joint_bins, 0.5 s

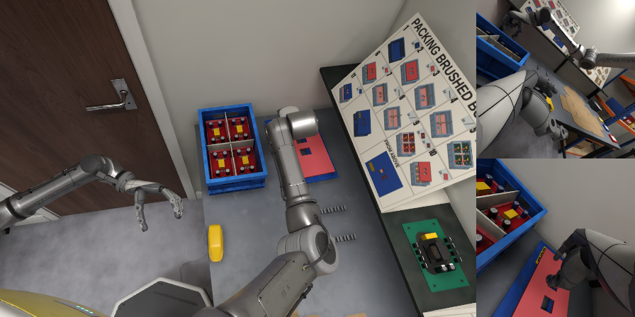R joints 39 35 -33 72 41 -53 -2, 788 -318 915, 9 -13 -99, 90 44 2, 21, tips 14 25 134, 16 77 136, 7 47 80, -11 44 71. L joints 16 30 -38 107 107 -62 7, 370 -24 951, -78 -59 -21, -60 80 0, 81, tips 11 -3 134, 25 -99 136, 6 -100 136, -11 -100 132. Torso joints 854. Base. Camera 187 -297 1766, 47 12 -88, 25 -97 0

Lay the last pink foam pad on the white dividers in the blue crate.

130 125 121 76 136 172 89 54 128 128 128 128 128 128 128 128 128 128 128 128 128 128 128 128 128 128 128 199 128 128 128 128 128 128 128 128 128 128 128 128 128 128 128 128
